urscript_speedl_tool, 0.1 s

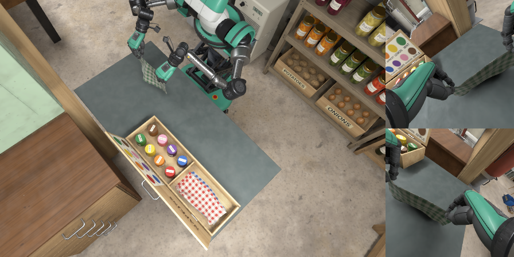R -230 1122 869, 10 99 -11, -69 -1 -72, 0, tips 15 43 124, 16 57 125, 7 45 62, -10 43 56, -22 42 51. L -111 1124 729, -8 99 9, 77 1 63, 0, tips 13 -36 124, 18 -48 125, 6 -45 63, -10 -43 56, -22 -42 51. Base. Camera 1264, 4 93 37, 100 -5 0

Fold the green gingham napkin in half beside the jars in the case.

speedl(in_tool([0.020, 0.068, -0.104, -0.02, 0.01, -0.14]), a=5) # right
rq_move(254) # right
set_thumb([0.000, 0.000, 0.000]) # right
set_index([0.000, 0.000, 0.000]) # right
set_middle([0.000, 0.000, 0.000]) # right
set_ring([0.000, 0.000, 0.000]) # right
set_little([0.000, 0.000, 0.000]) # right
speedl(in_tool([-0.002, -0.062, -0.115, -0.02, -0.14, 0.12]), a=5) # left
rq_move(255) # left
set_thumb([0.000, 0.000, 0.000]) # left
set_index([0.000, 0.000, 0.000]) # left
set_middle([0.000, 0.000, 0.000]) # left
set_ring([0.000, 0.000, 0.000]) # left
set_little([0.000, 0.000, 0.000]) # left
set_base([0.000, 0.000, 0.00])
